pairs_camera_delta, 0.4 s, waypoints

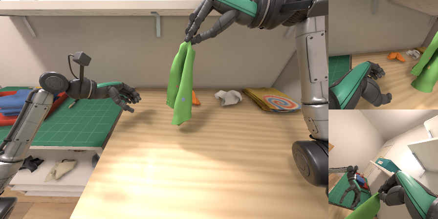R 68 -187 286, -69 42 59, -67 -67 -31, 0, tips 14 39 125, 21 50 126, 2 48 126, -13 47 122, -28 49 109. L -114 -23 418, 70 61 37, -14 63 -77, 55, tips 15 -12 124, 21 -82 125, 4 -81 125, -12 -82 121, -28 -84 110. Base. Head 0 20. Camera 370, 0 -78 -62

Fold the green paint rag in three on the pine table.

R: position x=+0 y=-1 z=+0 rotation rx=-0.6 ry=-7.2 rz=-6.8 thumb thumb_x=+5 thumb_y=+33 thumb_z=-16 index index_x=-3 index_y=-19 index_z=-8 middle middle_x=+3 middle_y=-10 middle_z=-6 little little_x=+0 little_y=+1 little_z=+0 | L: position x=+17 y=-13 z=-9 rotation rx=-2.3 ry=+4.5 rz=-9.7 grip=+3 thumb thumb_x=+0 thumb_y=+1 thumb_z=+0 index index_x=+0 index_y=+0 index_z=+0 middle middle_x=+0 middle_y=-2 middle_z=+0 ring ring_x=+0 ring_y=-1 ring_z=+0 little little_x=+0 little_y=-1 little_z=+0 | base forward=+0 left=+0 turn_left=+0.0 | head pan=+0.0 tilt=+0.1
